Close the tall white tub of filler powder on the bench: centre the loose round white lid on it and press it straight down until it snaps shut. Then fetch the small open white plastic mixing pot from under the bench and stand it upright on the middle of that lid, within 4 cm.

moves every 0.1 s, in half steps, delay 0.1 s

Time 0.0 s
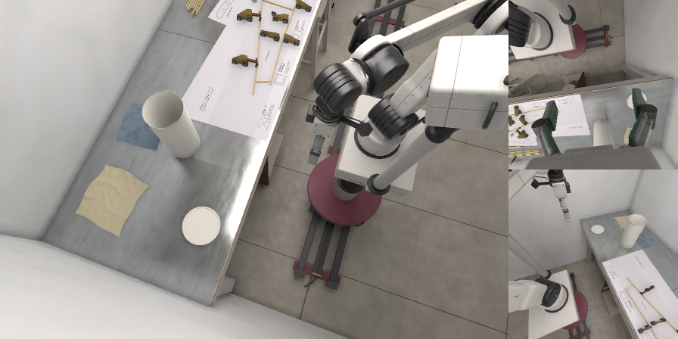C571 R536704341500600500468500405126e643660409

hold
B500499504
B500498513
B500496525
B500493538
B500490550
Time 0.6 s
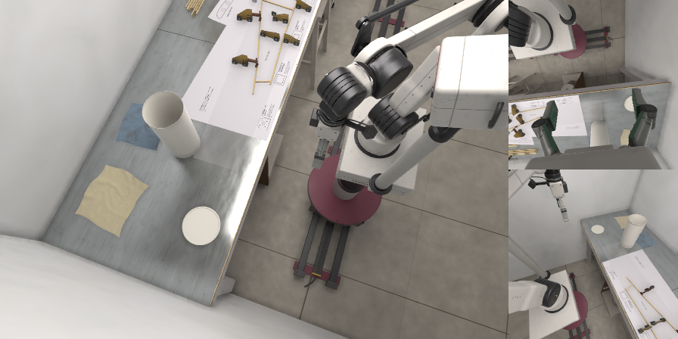C571 R539704338500600500472500404126e643660411

B499489560
B498488567
B498487573
B498486576
B496486577
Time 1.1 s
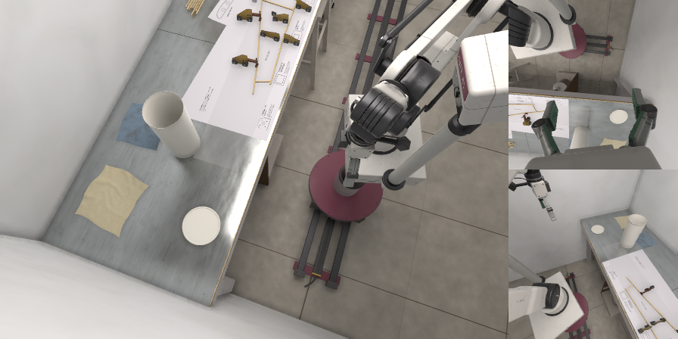C571 R556704326500600500496500400126e639660420

B495486575
B495487572
B495489566
B495491558
B496493548
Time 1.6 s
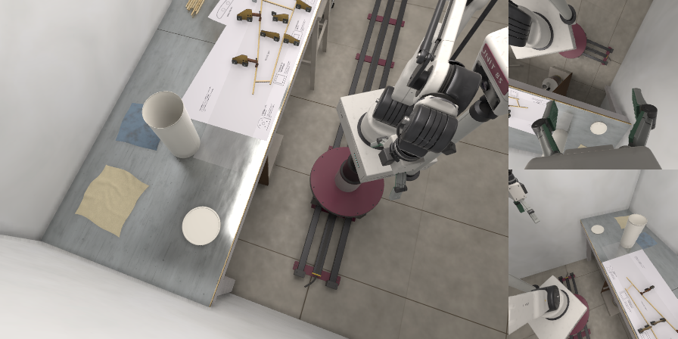C571 R580704317500600500523500403126e634660430

B497494537
B497496524
B498499511
hold
hold
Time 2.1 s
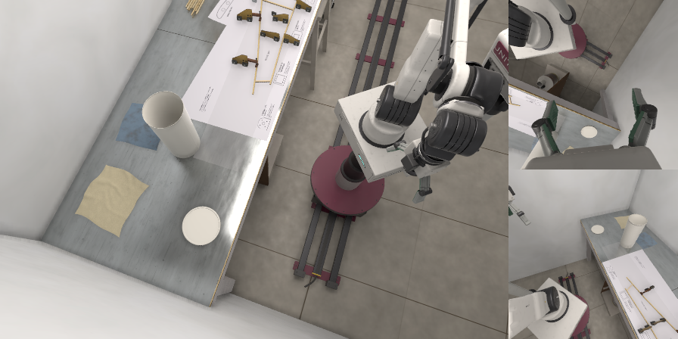C571 R590704315500600500532500405126e632660434

hold
hold
hold
hold
hold
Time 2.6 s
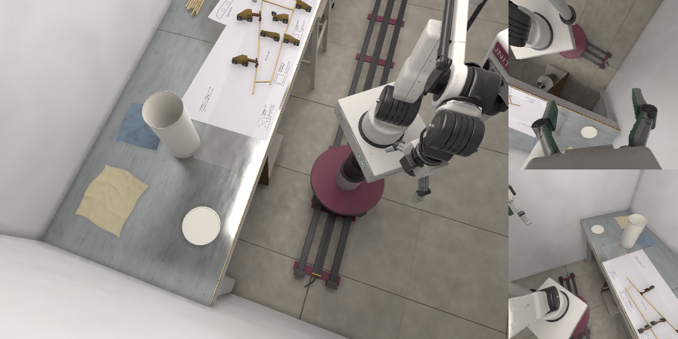C571 R589704315500600500532500405126e632660434

hold
hold
R480512499501496502460
R458526495505494504460
R424546491508488509460
R397562488511484512460
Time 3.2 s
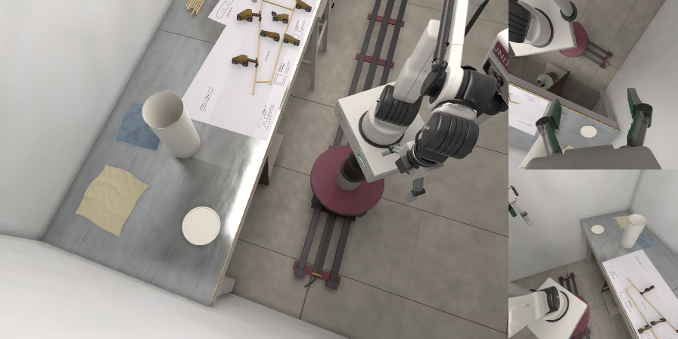C571 R585706315499600501534501406109e632660433

R382572486512480514460
R372576486515480514460
R372576486515480514460
R370578487516480516460
R370578487514478517460
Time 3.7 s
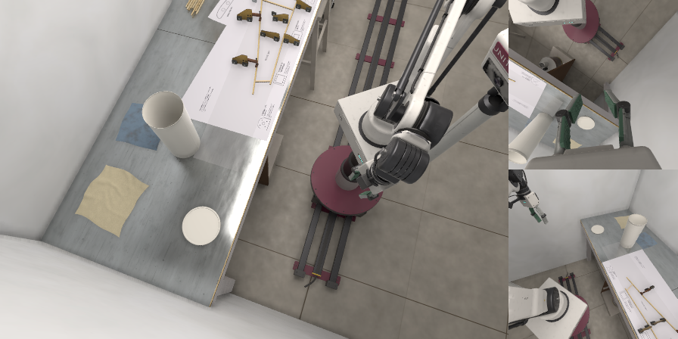C571 R562720312490599509545513412038e630657420

R369578485514478517469
R369578485513478515500
R369576485513480515500
R369576485515480514500
R369576485514478517500
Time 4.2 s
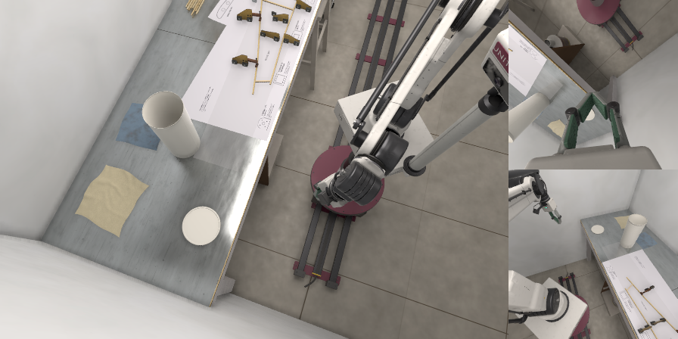C571 R539734310480597515555524420000e622655405

R369578485514478517500
R369578485514478517500
R371578484513478515500
R369578482515478514500
R371576484515478514500
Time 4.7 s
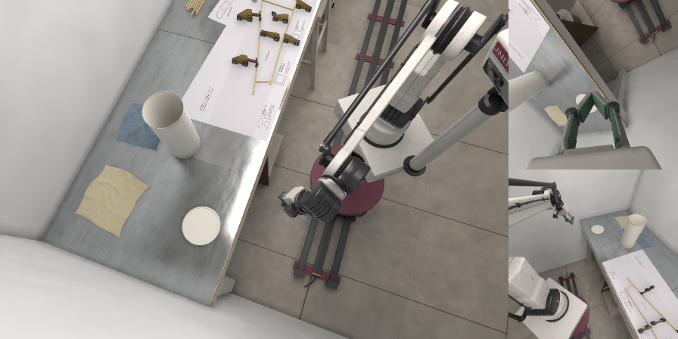C571 R513750307468592521563537431000e610657389

R369576485514478517500
R368576484514480517500
R369576482513480515500
R369578482513480515500
R369578482513478515500
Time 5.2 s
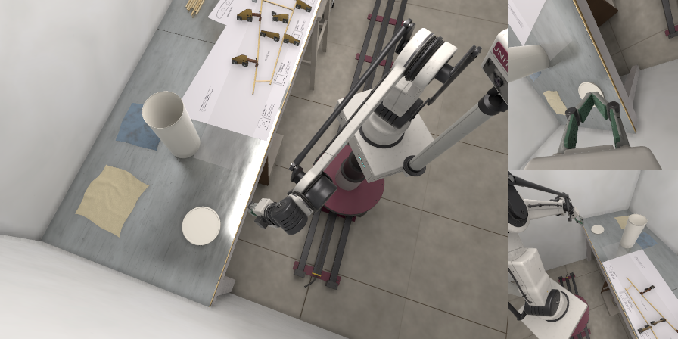C571 R485766304455586524567550446000e594663374

R371578484513478515500
R371576484515478514500
R369578482513478515500
R369578482513478515500
R369578482513478515500
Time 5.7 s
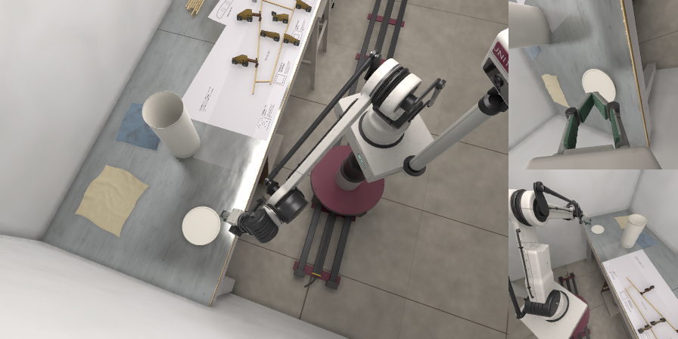C571 R459782301444579525569561461000e577674362

R372578483513478515500
R383576488512482514500
R398574492510486510500
R421570501506490508500
R442560503
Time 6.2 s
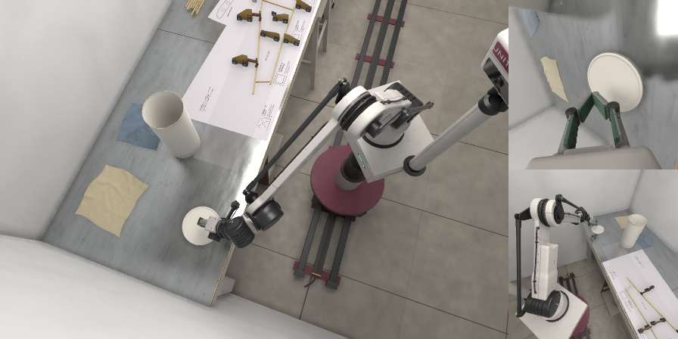C571 R435797299435572524567570475000e560688353

R467542505
R483522504
hold
hold
hold
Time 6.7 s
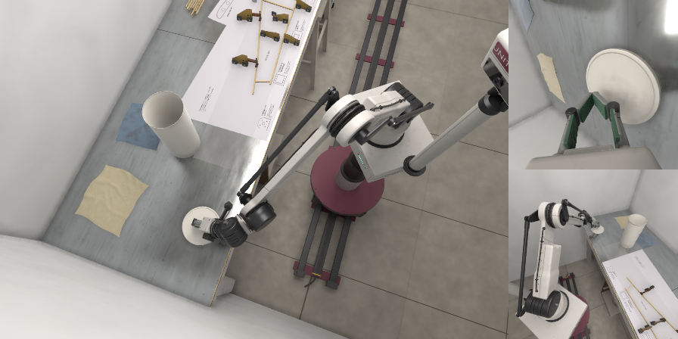C571 R430804300433570523567571477000e554695351

R500502500
R500508500
R501512502
R501514502
R501514502
R499514503
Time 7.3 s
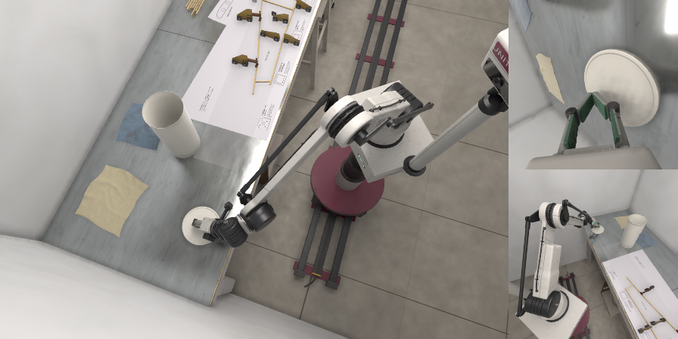C571 R430805300433570523566571477000e554696350

R499516503
R499516503
R501514502
R501514502
R501514502
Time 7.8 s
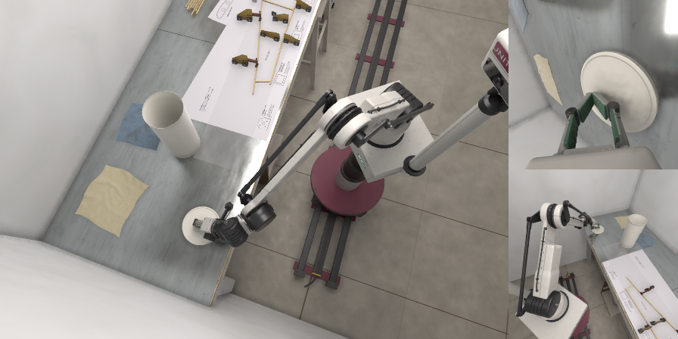C571 R430808300433570523566571477000e553697350

R499516503
R499516503
R498516501
R500500500
hold
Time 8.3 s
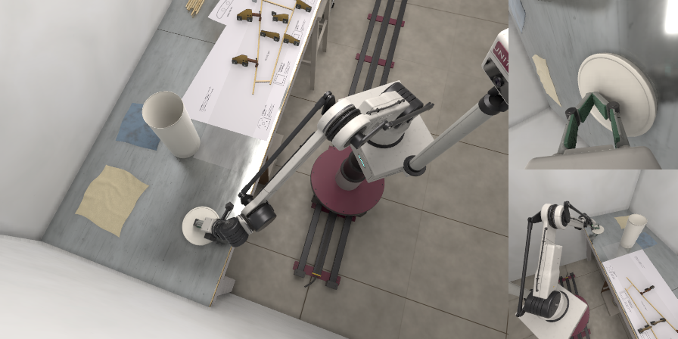C571 R430810301433570523566571477000e552698349

hold
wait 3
R504502499
R512504497
R528506491
R545506484
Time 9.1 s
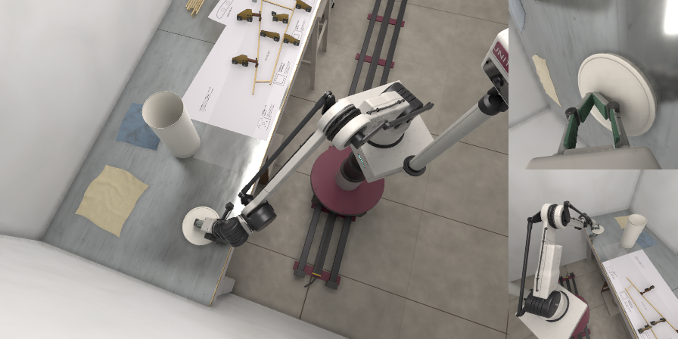C571 R430810301433570523566571477000e552698349

R566506477
R585506471
R597506468
R602506465
R596506466
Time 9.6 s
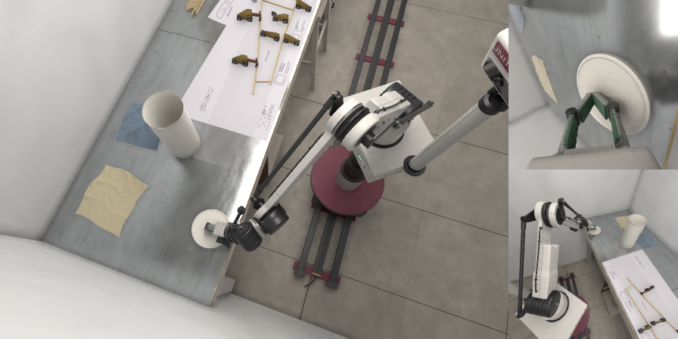C571 R443810296432570523566572477000e558694347

R586506470
R566506477
R548504485
R527496489
R515484494
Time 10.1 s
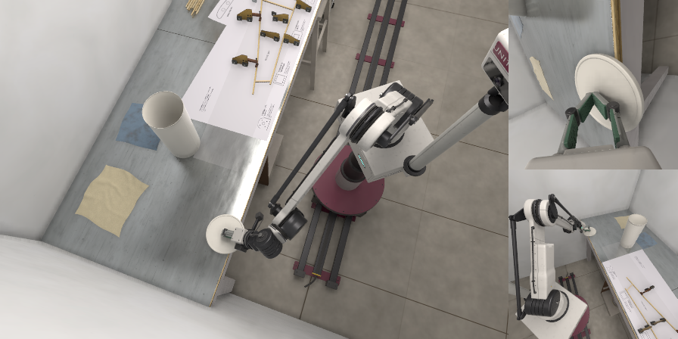C571 R458810291432570523566572477000e565690345

R517466493503500508500
R524450493507500517500
R523458491506500520500
R515474494
hold
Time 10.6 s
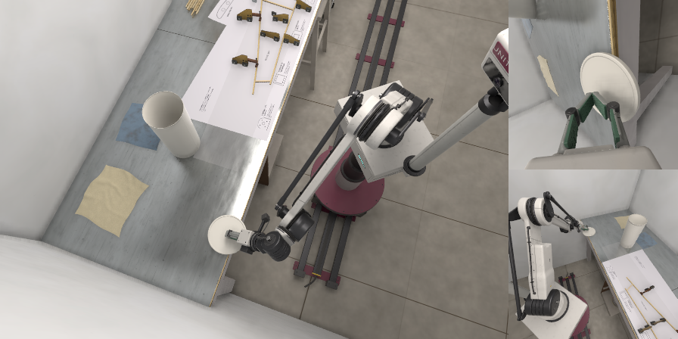C571 R463804289428565524562576479000e570687345

R502498499501500502500
hold
hold
R512500497503500508532
R528500491507500517500
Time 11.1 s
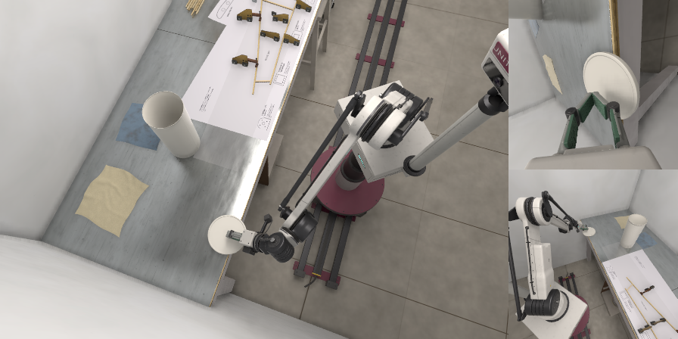C571 R463803289427563525560578480000e570687344

R546500486510500529500
R559500479512502535500
R567498478514502541500
R569500477515502543500
R566508479516500545500
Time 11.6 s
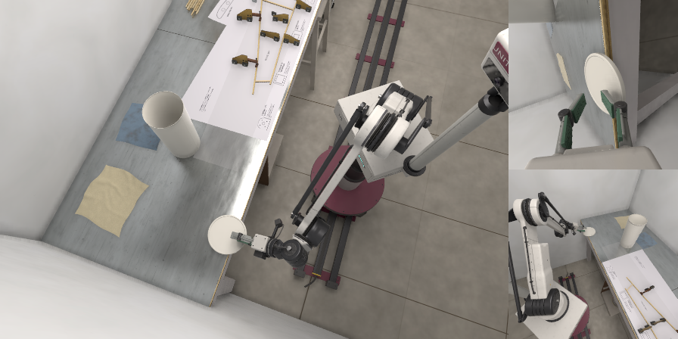C571 R472803286417547529545588485032e574690338

R560518481516500545500
R551534482516500545500
R537546487515502543500
R511554498513502540500
R483554507511502534500
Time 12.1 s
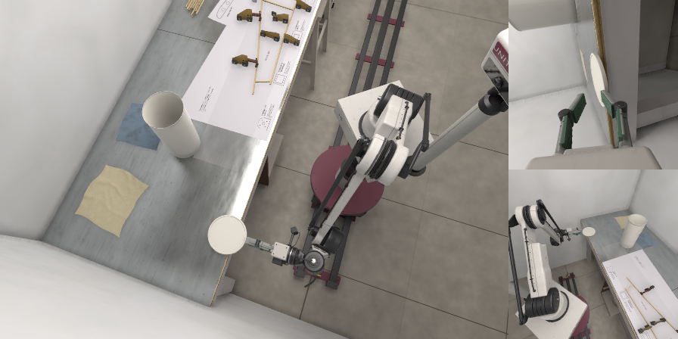C571 R483807283407517532516599495032e576704323

R458540516509500523500
R446522520
R449510518
R461502514
R474502508
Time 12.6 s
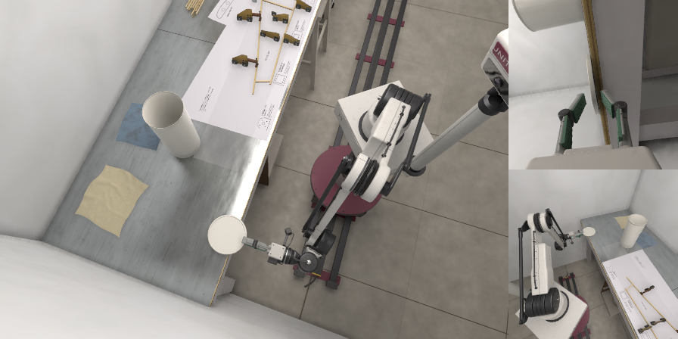C571 R477814285405500533500600500032e568718318

hold
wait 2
R500500500
hold
R500500500500500500468
hold
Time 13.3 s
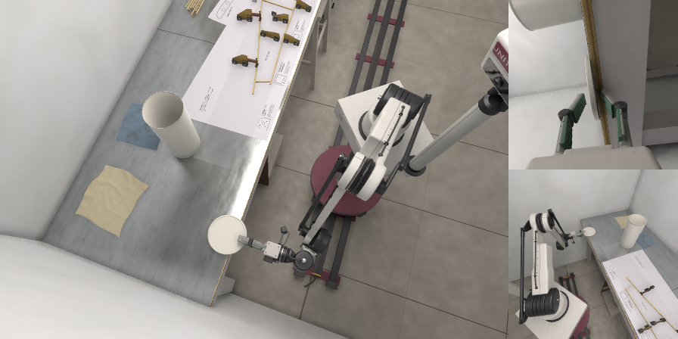C571 R473814286405500533500600500032e567718319

hold
hold
hold
hold
hold
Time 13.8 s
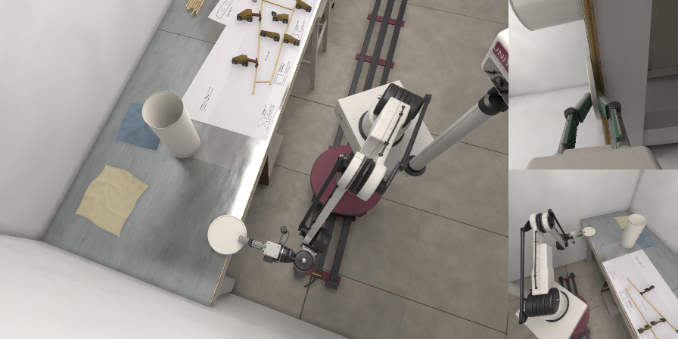C571 R473814286405500533500600500004e566718319

hold
R502502499
R502492499
R502478499
R500458500
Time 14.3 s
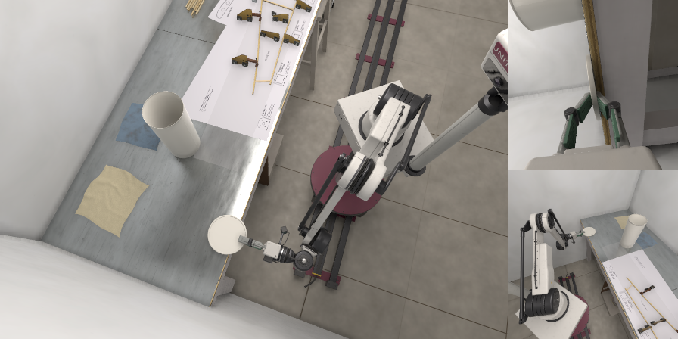C571 R473814286405500533500600500003e567718319

R500444500
R500442500
R500450500
R500466500
hold
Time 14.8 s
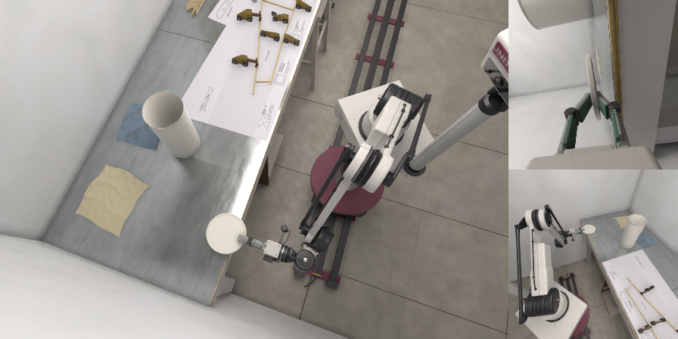C571 R474805286405501533501600500003e569710322

hold
hold
hold
R501478502
R502452503
R504418517498500501500
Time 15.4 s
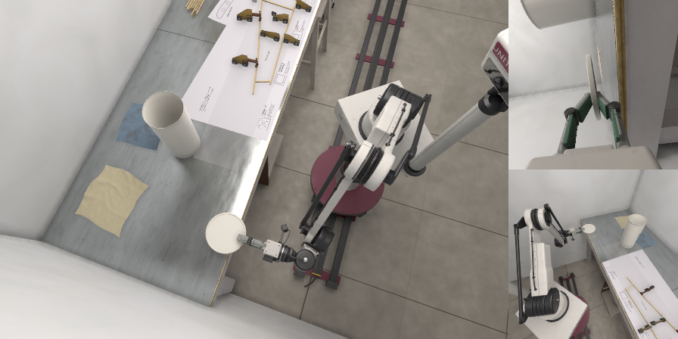C571 R473802286405500533500600500003e570708324

R506390530
R508376548
R512372560
R515372568
R516374569
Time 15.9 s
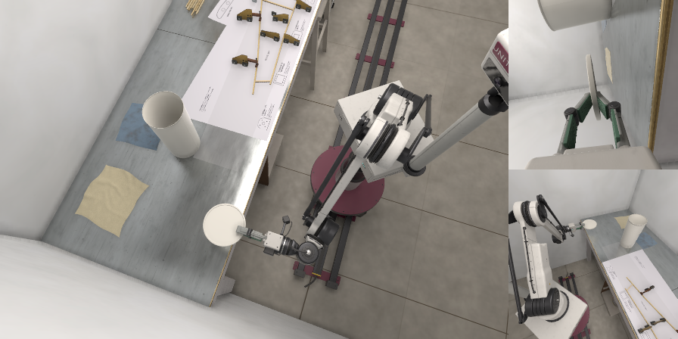C571 R475782292405501533501600499003e576691335

R515374572
R515374572
R513374573
R513374573
R510378578
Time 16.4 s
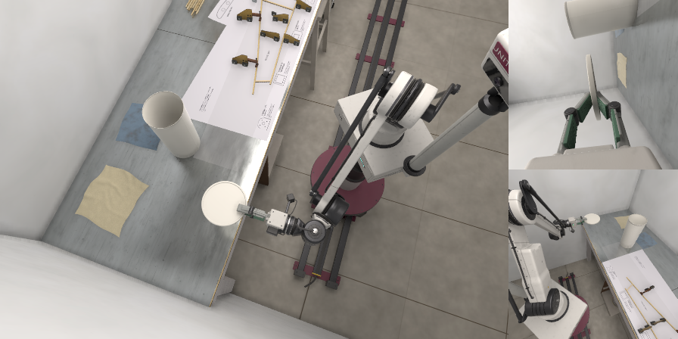C571 R478757306405501533501600499003e586672355

R501382584
R491392593
R479400601
R466414610
R453428616
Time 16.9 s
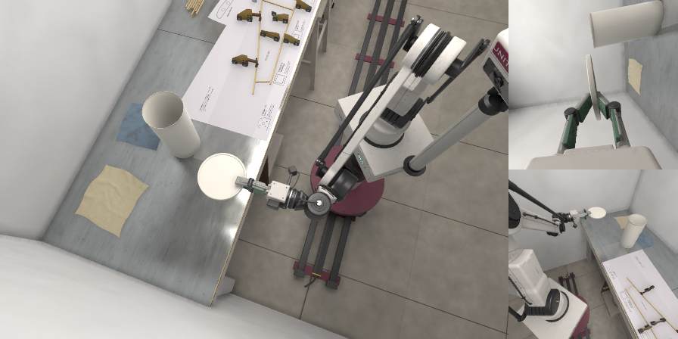C571 R477734323405501533501600499003e600660378

R443446619
R434460620
R427474620
R422484621
R420490620
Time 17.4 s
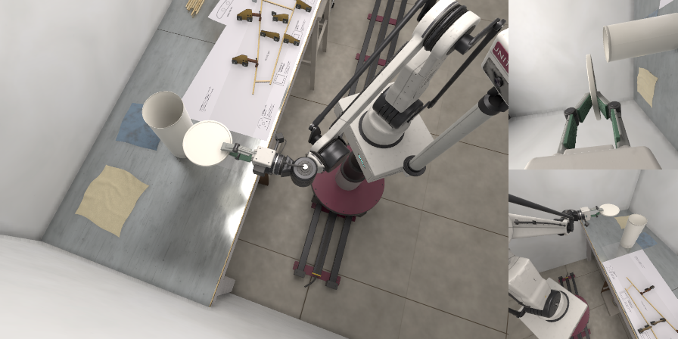C571 R466723346405500533500600500003e607657392

R420492620
R424492612
R432494602
R442494585
R454496568
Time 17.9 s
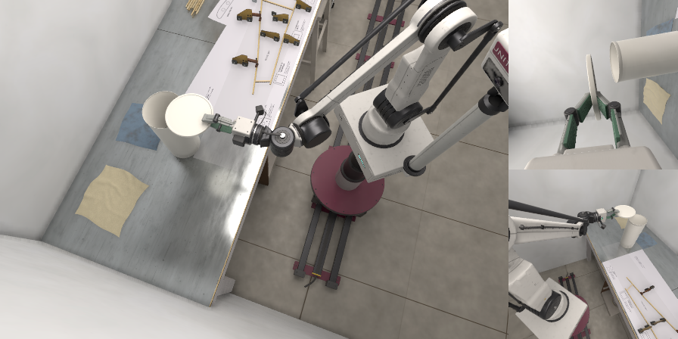C571 R451721369405500532500600500003e605657396

R470498545
hold
hold
hold
hold
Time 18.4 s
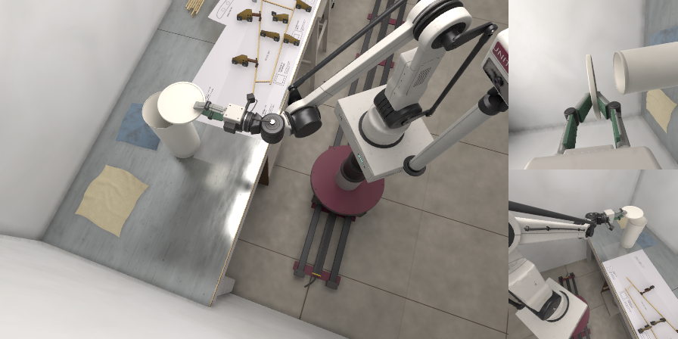C571 R445720378405500533500600500003e603657396

R482506505499500496500
R462512511498500489500
R440518519495500486500
R428522522495500482500
R422524524494500480500
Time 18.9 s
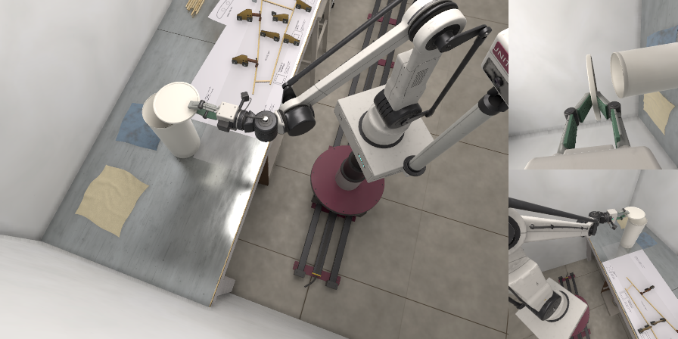C571 R439722380406505533505600498003e601658396

R418526525493500478500
R416528526491500477500
R420530525493500478500
R436536519495500482500
R456540513497500488500
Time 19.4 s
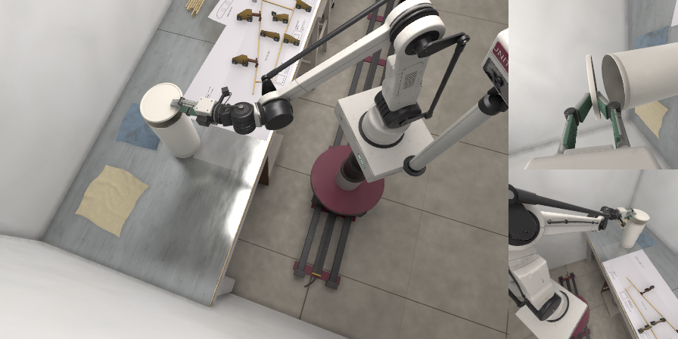C571 R423727385408521532519598493003e590660395

R482536505
R502526499
R508514497499500498500
hold
hold
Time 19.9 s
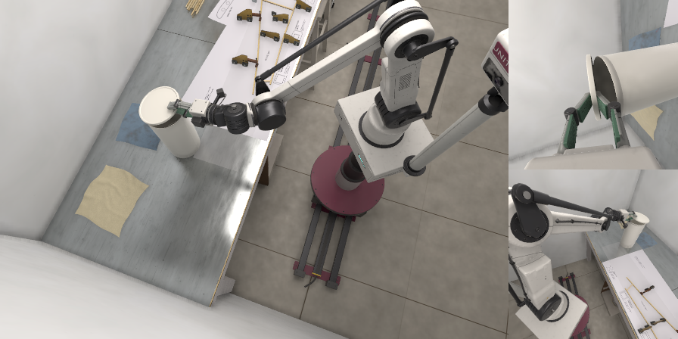C571 R420733386408525532523597492003e585662394

hold
hold
R500500500500500500512
hold
hold
hold
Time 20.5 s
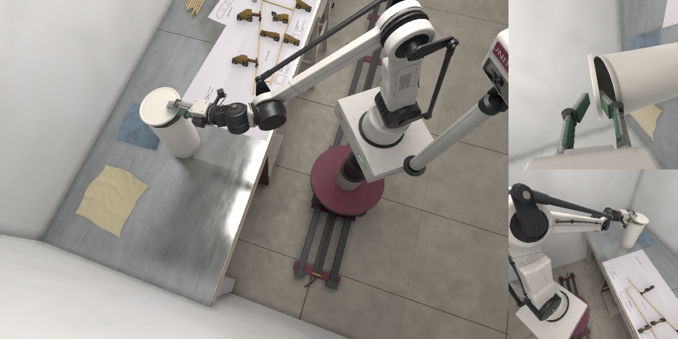C571 R420733386409525532524597492018e585662394

R509502499
R524504493
R534506489500498500500
R537508487
R531508489
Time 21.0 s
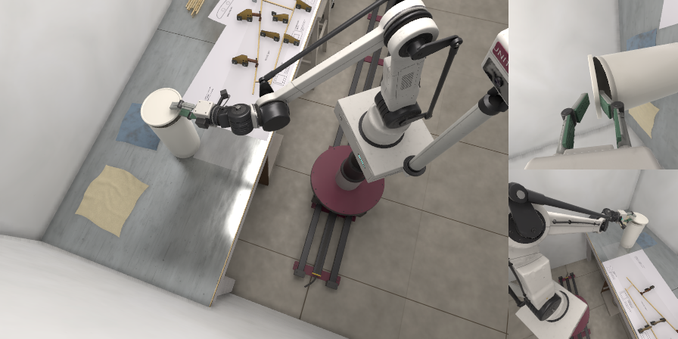C571 R424734385408525532523597492018e587661394

R524508493
R518510495
R511514498
R506516498
R506518498
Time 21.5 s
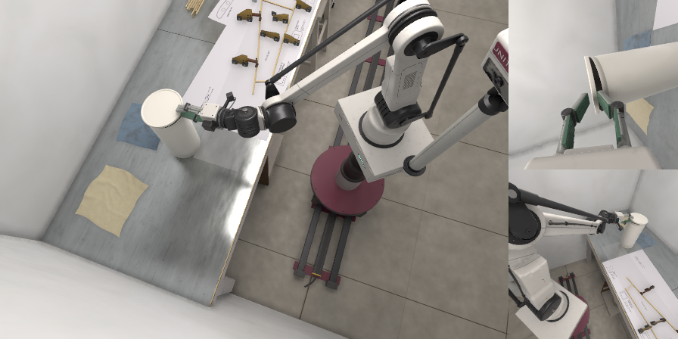C571 R428736384408525531523597492018e590660394

R512514497
R520508494
R523488491498500494500
R519460492494500485500
R508444497492500474500
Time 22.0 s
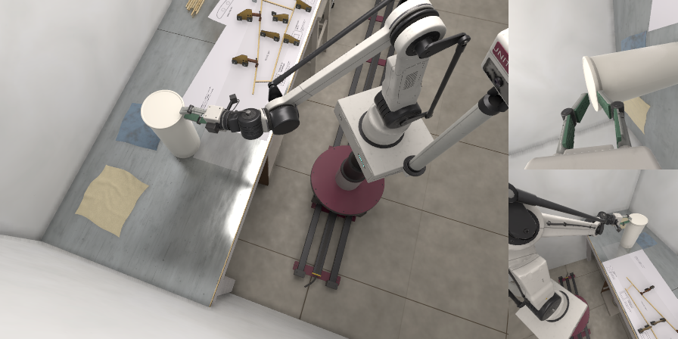C571 R430738383408525531524597492018e591660394

R496442501488500465500
R483458507487500460500
R471476510485500457500
R463492513485500457500
R457502515485500457500
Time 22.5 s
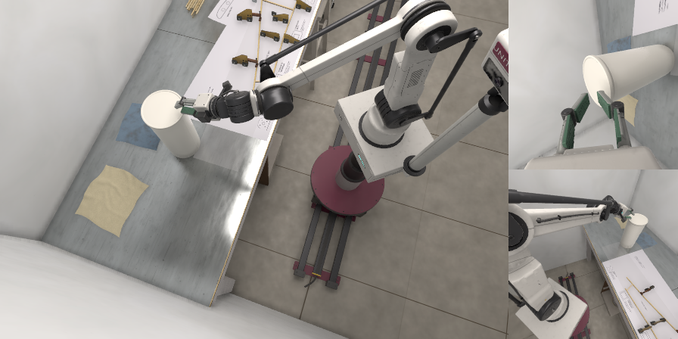C571 R429728384418550528548586484018e597658397

R454508514485500457500
R452512515484500455500
R454512514484500455500
R452512515484500455500
R454512514484498455500
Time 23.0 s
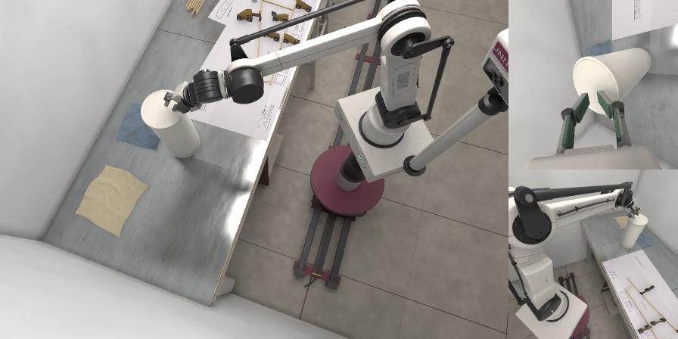C571 R419730387438575522571566475018e584662396

R454514517484498455500
R455514516485498457500
R457512515486500461500
R465510512488500465500
R469508511490500471500
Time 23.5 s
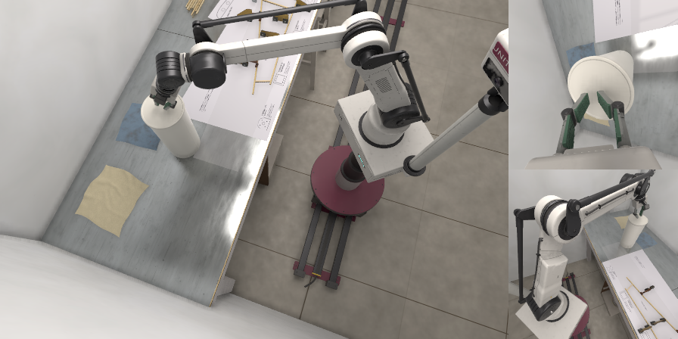C571 R411732389460591514586542471018e563672396

R478506507493500478500
hold
R496502501498500494500
R498500501
hold
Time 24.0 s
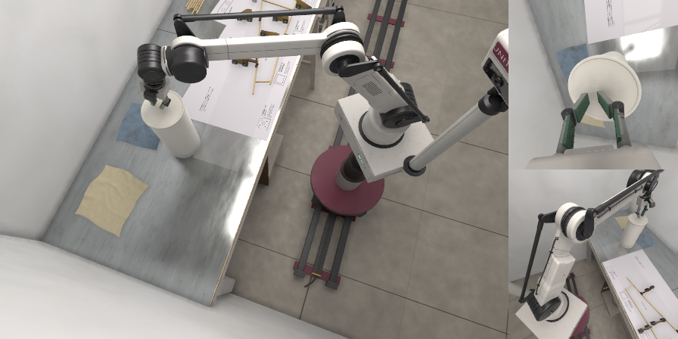C571 R407733391474596509591528469018e551680397

hold
hold
R500502500500500500482
R500508500
R500512500
R500514500
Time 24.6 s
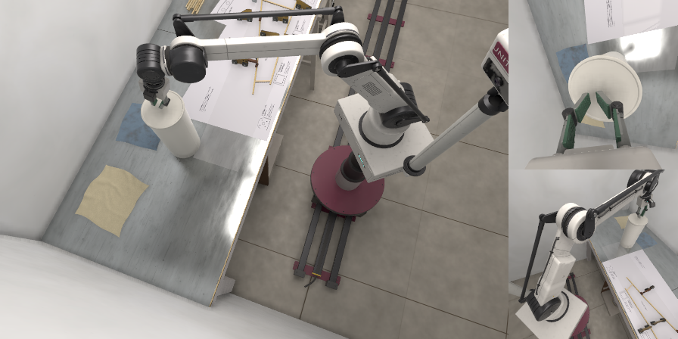C571 R407734391474596509591527469008e551681397

R500514500
R500514500
R500514500
R500514500
R500516500
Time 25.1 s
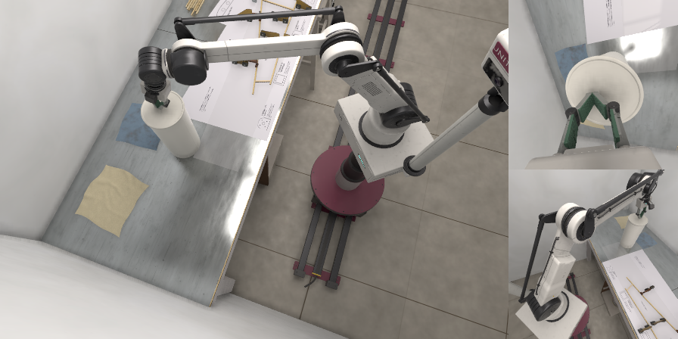C571 R407736391474596509591528469000e551681397

R500516500
R500516500
R500520500
R500524500
R498528501
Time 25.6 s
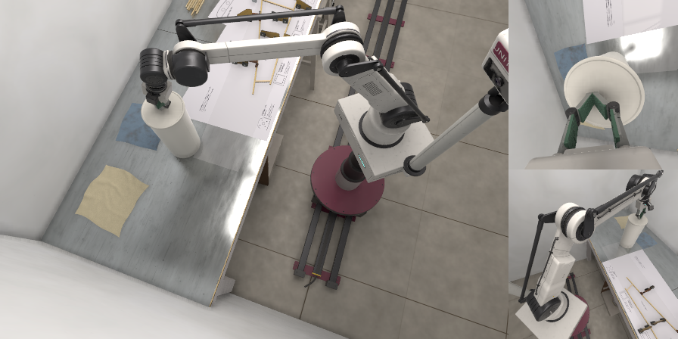C571 R407738391474596509591528469000e551680397

R497530499
R496534501
R497538499
R496502501500500500500
R496502501
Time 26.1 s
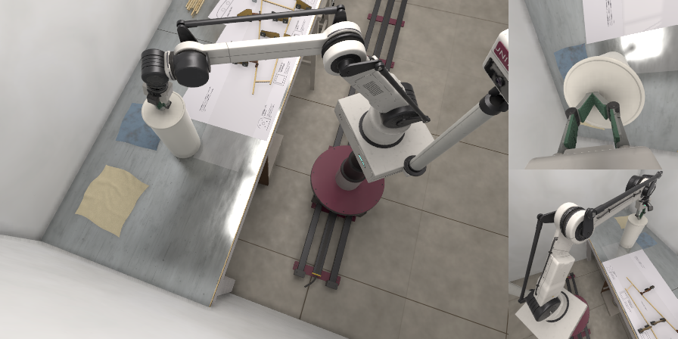C571 R408739391473596509591528469000e551680397

hold
hold
hold
hold
R498496501499500498500
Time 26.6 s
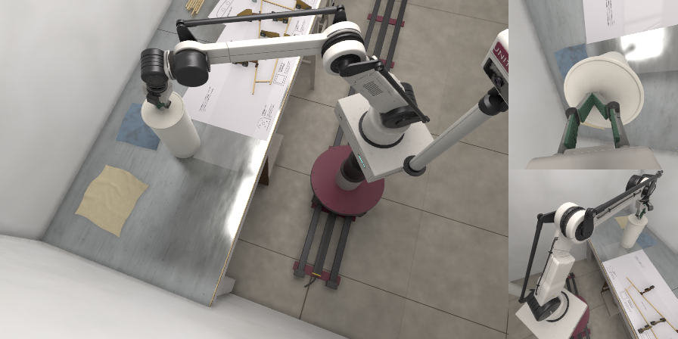C571 R407738391473596509591528469000e551680397

R497482499
R498464501
R500452500
R500460500
R500478500
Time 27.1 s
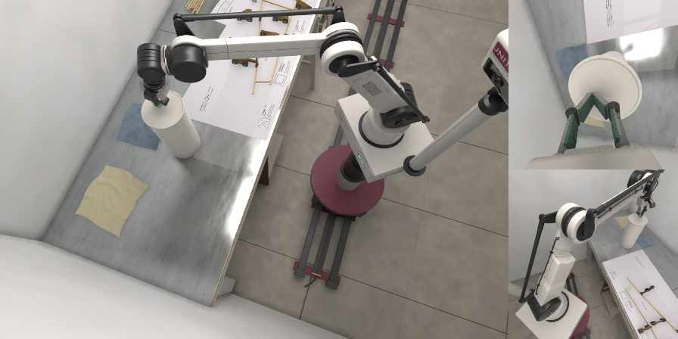C571 R407733391474596508591527469000e551681397

hold
hold
hold
hold
R516484499500500500540
R539470500500500500540
